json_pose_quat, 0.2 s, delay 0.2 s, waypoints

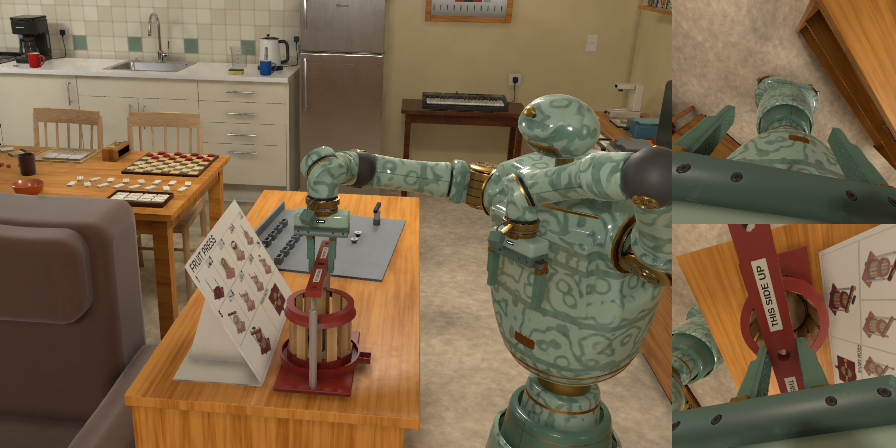R 570 -204 232, 2 2 -100, 80 -61 0, 30. L 288 72 226, 0 0 -100, 0 -100 0, 110. Base. Camera 1256 973 832, -49 -80 -35, -86 52 2
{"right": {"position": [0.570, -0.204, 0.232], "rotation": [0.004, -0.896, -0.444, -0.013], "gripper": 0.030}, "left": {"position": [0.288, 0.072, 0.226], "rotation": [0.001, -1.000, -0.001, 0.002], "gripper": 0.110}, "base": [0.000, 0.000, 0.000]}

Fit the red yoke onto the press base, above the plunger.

{"right": {"position": [0.569, -0.204, 0.220], "rotation": [0.008, -0.896, -0.444, -0.015], "gripper": 0.000}, "left": {"rotation": [0.000, -1.000, -0.001, 0.000]}, "base": [0.000, 0.001, 0.001]}
